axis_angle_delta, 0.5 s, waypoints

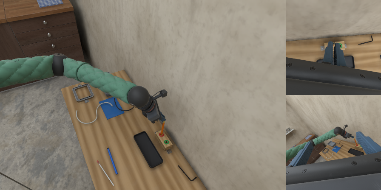R 509 -368 553, 61 79 -7, 75 -60 -28, 110. L 880 -12 195, 54 -16 -82, -30 -95 -1, 5. Camera 520 -444 956, 34 58 -74, 88 -46 3

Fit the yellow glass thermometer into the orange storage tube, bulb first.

right position: 0.0 0.0 0.0; rotation: -0.07 -1.00 0.07 0.1
left position: 0.0 0.0 -2.9; gripper: 0.6
